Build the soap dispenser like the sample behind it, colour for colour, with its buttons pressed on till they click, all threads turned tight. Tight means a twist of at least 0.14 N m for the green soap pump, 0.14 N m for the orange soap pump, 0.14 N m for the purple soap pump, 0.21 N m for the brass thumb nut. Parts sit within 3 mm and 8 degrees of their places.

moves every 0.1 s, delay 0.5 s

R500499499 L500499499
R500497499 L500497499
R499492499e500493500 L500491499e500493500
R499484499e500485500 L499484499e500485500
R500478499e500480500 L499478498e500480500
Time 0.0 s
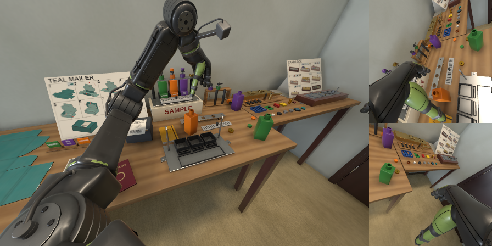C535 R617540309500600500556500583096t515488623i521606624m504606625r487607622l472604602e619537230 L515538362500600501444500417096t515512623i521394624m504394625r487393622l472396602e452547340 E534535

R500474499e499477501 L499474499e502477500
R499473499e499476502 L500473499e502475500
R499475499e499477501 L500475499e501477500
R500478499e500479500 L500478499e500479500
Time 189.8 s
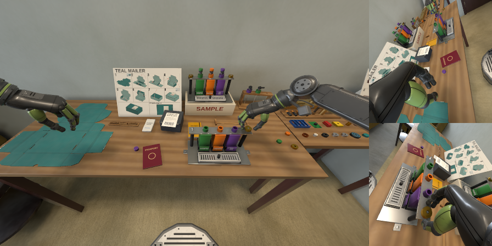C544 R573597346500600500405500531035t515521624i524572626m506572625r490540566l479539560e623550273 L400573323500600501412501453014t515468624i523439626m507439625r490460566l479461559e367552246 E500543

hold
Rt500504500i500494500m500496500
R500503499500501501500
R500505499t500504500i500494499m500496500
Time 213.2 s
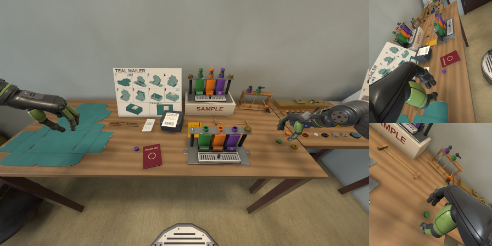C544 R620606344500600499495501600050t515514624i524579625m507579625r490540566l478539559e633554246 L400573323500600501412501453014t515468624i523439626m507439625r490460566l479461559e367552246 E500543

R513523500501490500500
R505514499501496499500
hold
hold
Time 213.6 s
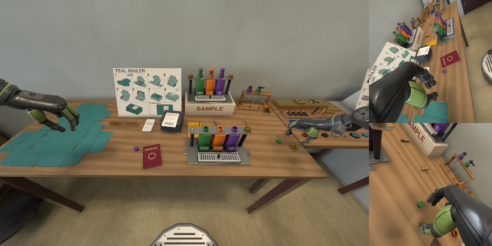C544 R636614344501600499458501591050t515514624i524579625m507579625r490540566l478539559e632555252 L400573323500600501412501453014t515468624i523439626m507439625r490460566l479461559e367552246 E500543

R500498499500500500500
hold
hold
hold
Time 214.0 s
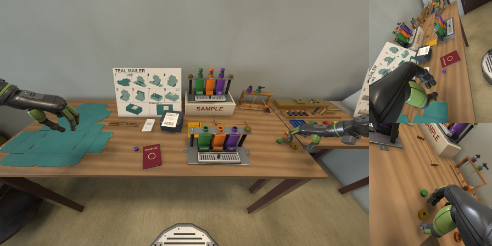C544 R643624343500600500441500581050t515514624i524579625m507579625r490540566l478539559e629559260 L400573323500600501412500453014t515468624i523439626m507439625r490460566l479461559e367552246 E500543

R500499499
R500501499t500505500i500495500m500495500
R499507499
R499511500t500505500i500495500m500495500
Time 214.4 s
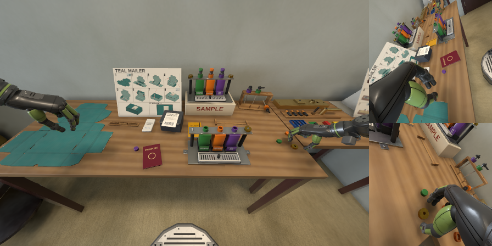C544 R644624344501600500441500581050t515514624i524579625m507579625r490540566l478539559e629560261 L400573323500600501412501453014t515468624i523439626m507439625r490460566l479461559e367552246 E500543

R500512500t500504500i500495500m500495500
R500510499t500504500i500495500m500495500
R499505499t500504500i500495500m500495500
Rt500504500i500495500m500495500
Rt500505500i500495500m500495500
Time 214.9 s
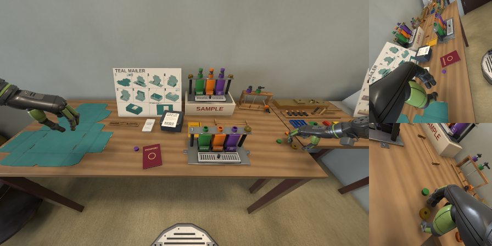C544 R644626344501600500441500581043t515517624i524576625m507575625r490540566l478539559e629560261 L400573323500600501412501453014t515468624i523439626m507439625r490460566l479461559e367552246 E500543

Rt500505500i500495500m500495500
Rt500505500i500495500m500495500
Rt500506500i500495500m500494500
Rt500504499i500499499m500498499
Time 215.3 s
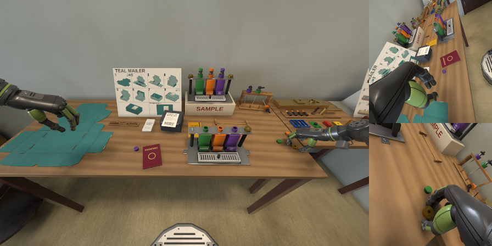C544 R643630344501600500441500581032t515521624i524569625m507569625r490540566l478539559e628562262 L400573323500600501412501453014t515468624i523439626m507439625r490460566l479461559e367552246 E500543

Rt501513497i499496499m499496498r500500498l501500499
Rt501521494i498492497m499493496r500500497l501500497
Rt502523493i498490497m499490496r500500497
R500495500t502523493i498488496m500489495r500500497l501500497
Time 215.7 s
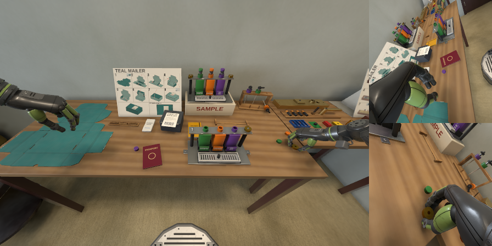C544 R643630344501600500441500581024t515524625i524563626m507563626r490540566l478539559e628562262 L400573323500600501412501453014t515468624i523439626m507439625r490460566l479461559e367552246 E500543

R499486500r500500497
R496472500500499500500i499488496m500490496r500500497l500500498e503487493
R490458499500497500500t501520494i499489496m500491496r500500497l500500498e504482490
R479450499500494500500t502521494l500500498
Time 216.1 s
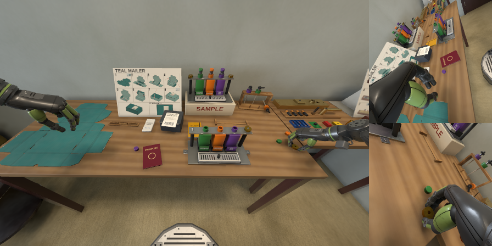C544 R643630344501600500441501581021t515526624i523563625m506562625r490540564l479539558e628562262 L400573323500600501412501453014t515468624i523439626m507439625r490460566l479461559e367552246 E500543

R467451499500490500500t502522493m499490496r500501498l500501498
R456456500500487500500i498489497r500501498l500501498
R448464500500486500500
R443471500500484500500
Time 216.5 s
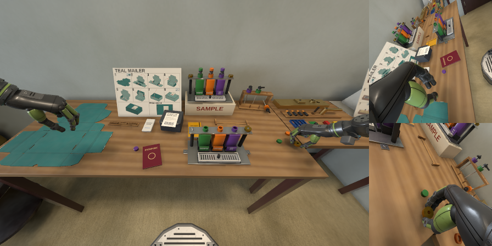C544 R642622344501600500440501580021t515527624i524563625m506562625r490540560l479539555e629559261 L400573323500600501411500453014t515468624i523439626m507439625r490460566l479461559e366552246 E500543

R441477500499483501500i498488496r499501499l500501499e495491511
R439481501500483501500
R438485501500483500500
R438488500500482500500r500502499
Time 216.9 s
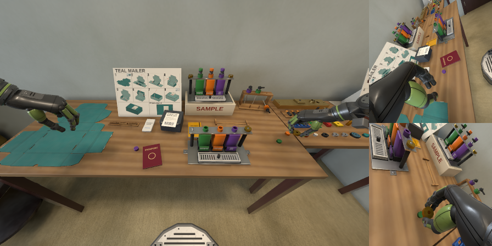C544 R626602344501600501428500570020t515527624i524563625m506562625r490541557l479540552e630553257 L400573323500600501412500453014t515468624i523439626m507439625r490460566l479461559e367552246 E500543

R438491500500482501500
R438493500500482501500e485494528
R438494500500482500500e481492531
R437494500500482500500e477492533
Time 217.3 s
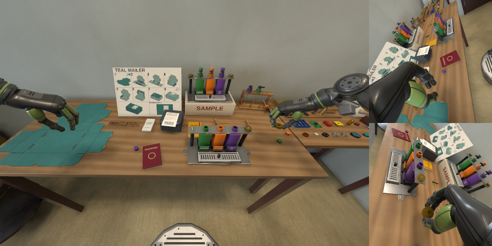C544 R600592345501600501413500549020t515527624i524563626m506562625r490541556l478541551e629549261 L400573323500600501411500453014t515468624i523439626m507439625r490460566l479461559e367552246 E500543

R437495500500483501500e473494535
R438495500500483501500e469497536
R438496500500482501500e464496536
R438498500500482500500
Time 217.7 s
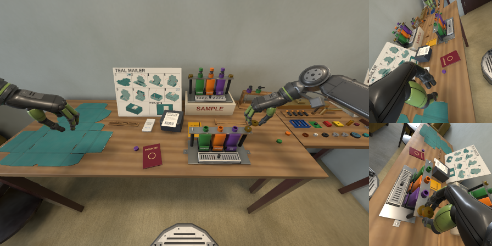C544 R573590346501600501403501523020t515527624i524563626m506562625r490543556l478541551e624548272 L400573323500600501412501453014t515468624i523439626m507439625r490460566l479461559e367552246 E500543

R438499500501482500500
R442501500500483501500e454500529
R451504500500486501500
R465508500501490500500
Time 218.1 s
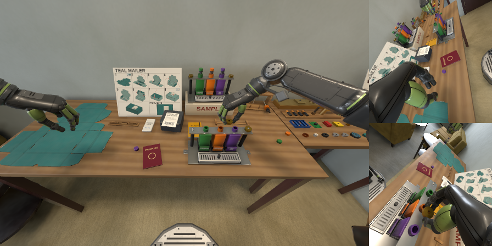C544 R545588346500600500400500497020t515527624i524563626m506562625r490543556l478541551e612545287 L400573323500600501412501453014t515468624i523439626m507439625r490460566l479461559e367552246 E500543

R482511499501495500500
R495510499500498501500
R501505499
hold
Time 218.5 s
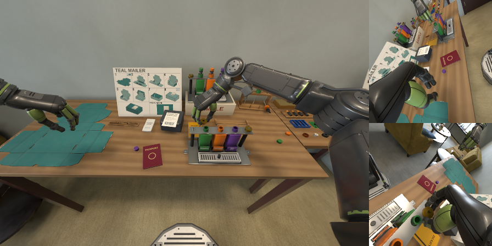C544 R518588347500600500404500470020t515527624i524563626m506562625r490543556l478541551e593544302 L400573323500600501412501453014t515468624i523439626m507439625r490460566l479461559e367552246 E500543

hold
hold
hold
hold
